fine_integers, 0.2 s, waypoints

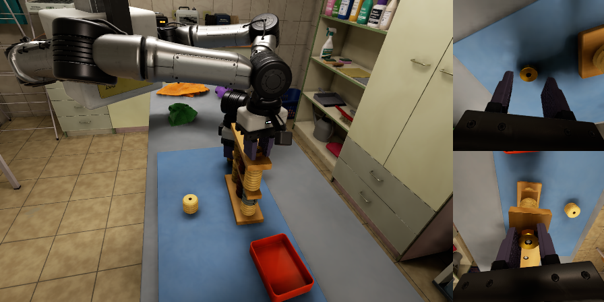R 648 -20 233, 0 0 -100, -41 -91 0, 27. L 461 135 60, 0 -1 -100, 36 -93 1, 45. Camera 878 -426 553, -50 64 -58, 76 65 5
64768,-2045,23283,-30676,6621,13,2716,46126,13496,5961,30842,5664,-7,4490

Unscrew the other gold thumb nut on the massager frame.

64791,-2022,23279,-31359,-1336,32,0,46138,13511,5968,30838,5666,-5,4489
